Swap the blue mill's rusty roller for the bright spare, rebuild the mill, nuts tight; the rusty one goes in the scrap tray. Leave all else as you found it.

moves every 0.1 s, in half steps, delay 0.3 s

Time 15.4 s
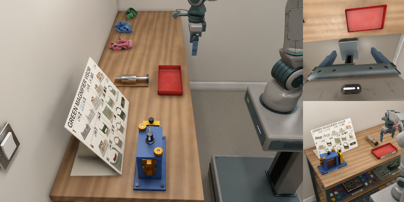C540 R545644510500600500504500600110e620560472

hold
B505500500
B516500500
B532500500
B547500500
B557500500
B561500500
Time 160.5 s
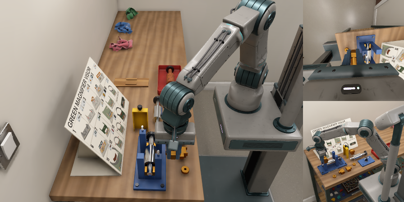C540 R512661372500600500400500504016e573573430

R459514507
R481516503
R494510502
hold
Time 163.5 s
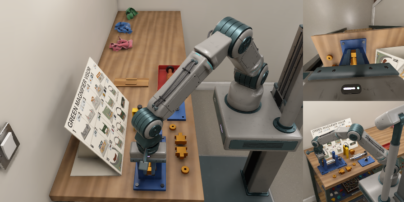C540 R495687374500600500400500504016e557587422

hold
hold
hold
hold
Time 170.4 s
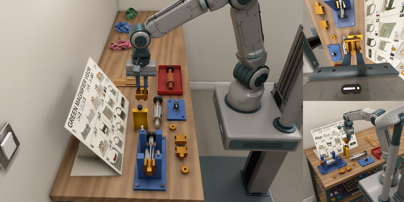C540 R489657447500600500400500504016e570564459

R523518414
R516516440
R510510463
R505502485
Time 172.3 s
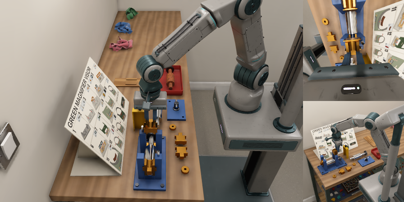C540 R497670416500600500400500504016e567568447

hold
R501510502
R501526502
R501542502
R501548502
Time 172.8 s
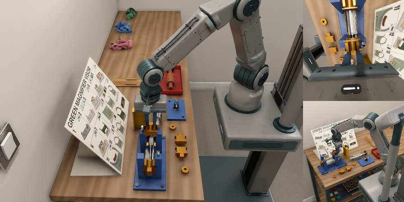C540 R497673416500600500400500504016e566569447

R501546502500500500500
R501540502e484514482
R498530501
R498524501
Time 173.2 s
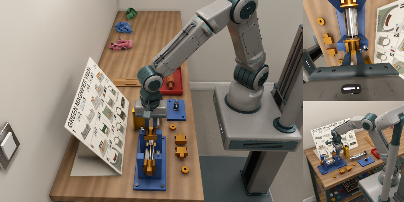C540 R497678416500600500400500504016e563571445

hold
R501502502
hold
hold
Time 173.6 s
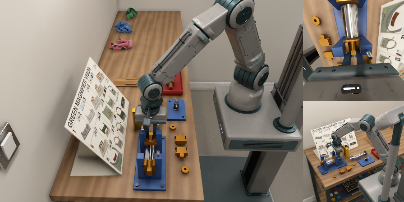C540 R497687416500600500400500504016e561573442

R501500502500500500515
hold
hold
hold
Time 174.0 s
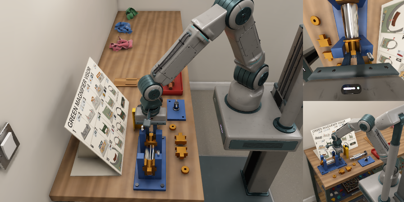C540 R497687416500600500400500504016e560573442

R501498502
R500490507
R500476507
R500460504
R502446511
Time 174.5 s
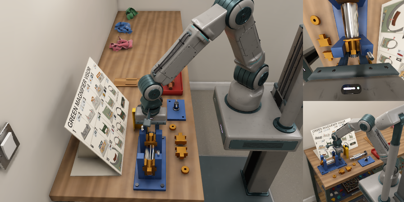C540 R497687416500600500400500504031e560573442

R505436526
R505434552500500500532
R511444581
R514460603
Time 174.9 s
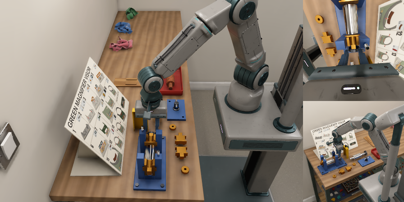C540 R497679418500600500400500504031e564570445

R516478613
R514496615
R515516612
R515540605502500499500
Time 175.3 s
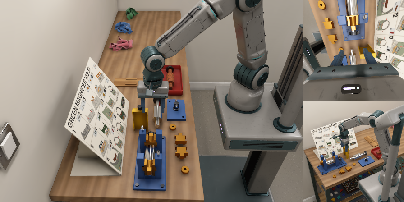C540 R499669434500600499400500504063e571565455

R512564592
R508580568e462514496
R505586544
R504574521
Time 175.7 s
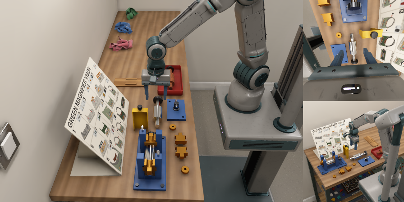C540 R502673456500600500400500504063e574563462

R502552511
R499528503
hold
R500502500
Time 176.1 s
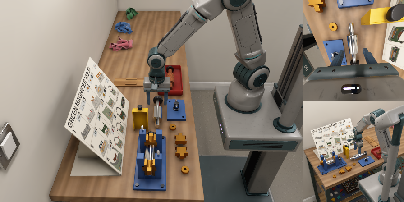C540 R503689464501600500400501504063e565566461

hold
hold
hold
R502518499
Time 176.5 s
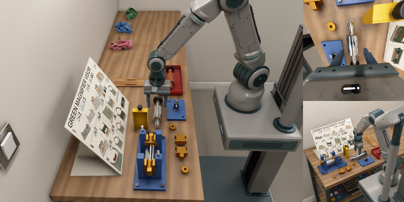C540 R503691465500600500400500504063e562567461

R503536501500498500500
R503550501
R501548502
R500544500
R500536500
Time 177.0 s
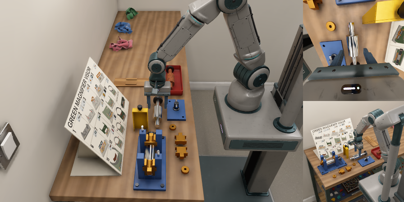C540 R504695465500600500400500503063e560568461

R500520500
hold
R500500500
R500500500500500500460
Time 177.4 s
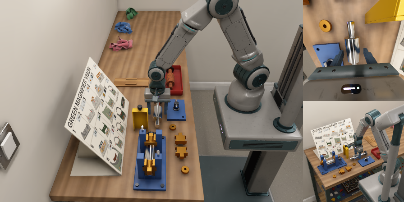C540 R504703465501600500400501503063e554572460

R500500500500500500460
R500498500500500500460
R500498500500500500490
R500498500500500500490
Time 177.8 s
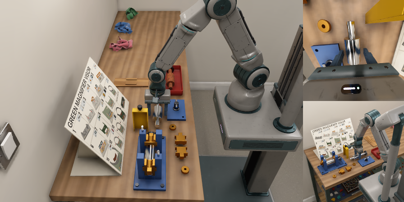C540 R504704465500600500400500503061e553573460

R500498500500500500490
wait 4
R500480500
R500458500
R498422494
R499390487
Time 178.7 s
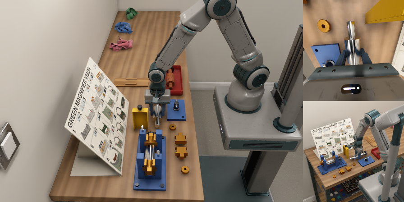C540 R504704465500600500400500503043e553573460

R496376472
R495380458
R494392442
R492400429e545486492
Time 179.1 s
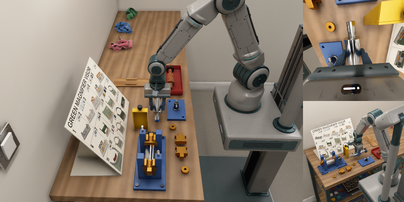C540 R504693463501600500400501503043e562568461

R491412416
R490424407
R489438398
R489448393
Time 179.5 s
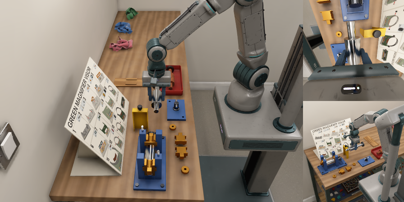C540 R502672453501600500400501503043e574563462

R489462386
R486472385
R488486384498502501500
R489498386
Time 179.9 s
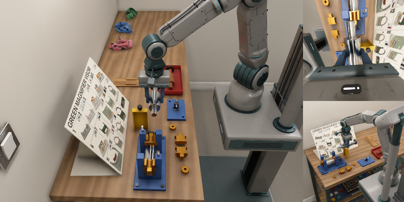C540 R500660433501600500400501503043e576563457

R490516395
R491532408e470534438
R495546444e476528451
R498550478
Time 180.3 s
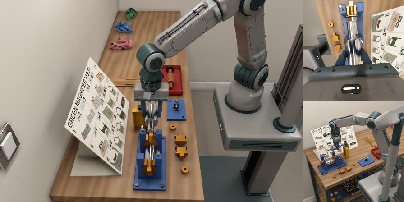C540 R498657413500600500400500504043e570567448

R499540503
R500526507
R502508503
hold
